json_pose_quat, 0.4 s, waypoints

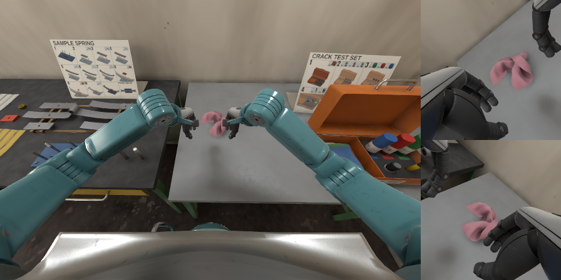R 468 -75 978, -7 14 -99, 99 10 -5, 30, tips 15 25 124, 21 69 126, 4 69 125. L 469 74 977, -6 -14 -99, -99 11 5, 30, tips 15 -24 125, 21 -69 125, 4 -69 125. Base. Head 0 54. Camera 126 0 1398, 58 0 -81, 0 -100 0
{"right": {"position": [0.468, -0.075, 0.978], "rotation": [0.072, -0.670, -0.739, -0.030], "gripper": 0.030, "thumb": [0.015, 0.025, 0.124], "index": [0.021, 0.069, 0.126], "middle": [0.004, 0.069, 0.125]}, "left": {"position": [0.469, 0.074, 0.977], "rotation": [0.071, 0.667, -0.741, 0.031], "gripper": 0.030, "thumb": [0.015, -0.024, 0.125], "index": [0.021, -0.069, 0.125], "middle": [0.004, -0.069, 0.125]}, "base": [0.000, 0.000, 0.000], "head": [0.001, 0.948]}

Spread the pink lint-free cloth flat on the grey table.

{"right": {"position": [0.488, -0.060, 0.958], "rotation": [0.071, -0.668, -0.740, -0.030], "gripper": 0.017, "thumb": [0.016, 0.034, 0.123], "index": [0.021, 0.061, 0.124], "middle": [0.004, 0.064, 0.125]}, "left": {"position": [0.509, 0.064, 0.957], "rotation": [0.071, 0.667, -0.741, 0.030], "gripper": 0.017, "thumb": [0.015, -0.031, 0.124], "index": [0.021, -0.064, 0.125], "middle": [0.004, -0.065, 0.125]}}
